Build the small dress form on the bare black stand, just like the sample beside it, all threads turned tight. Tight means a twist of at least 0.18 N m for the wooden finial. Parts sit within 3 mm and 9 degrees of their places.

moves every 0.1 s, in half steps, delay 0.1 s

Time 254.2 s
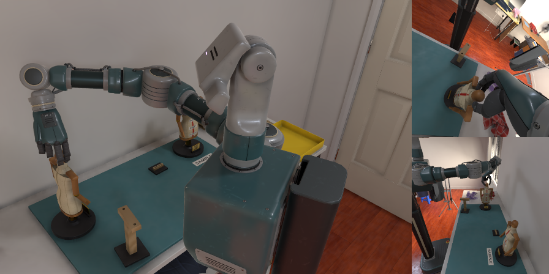C532 R409650455490598516549519415028t515525624i524568625m506569625r490540566l479539559e478603477

hold
Rt500503500
Rt500499500
Rt501512497i499494499m500494498r500500499l500500499
Rt502525492i499487497m500488496r500500497l500500497
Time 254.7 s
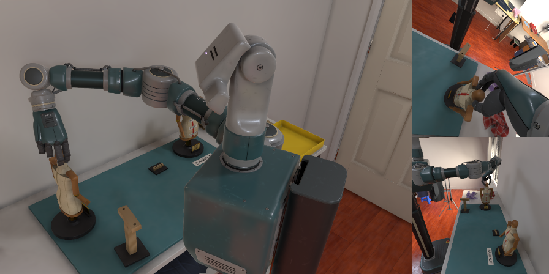C532 R409650455490598516549519415027t515528624i523569625m506570625r490540566l479539559e478603477

Rt503533487i498483495m500484494l501500497
R500498496500512500500r500500497e502494500
R500500496502534500500t503532486i498484495m499483494r500500497l501501498
R500500496502562500500l501500498
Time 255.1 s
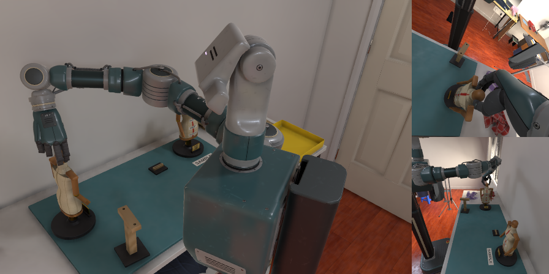C532 R409650455491598517543519412023t515530624i524567625m506568625r490540563l479539556e478603477

R498500496500590500500t504532486i498484495r500500497l500500498e538496538
R498500496500606500500r500501497l500500498
R498500496502614500500
R498500496502614500500r500501497l500501498e554478537
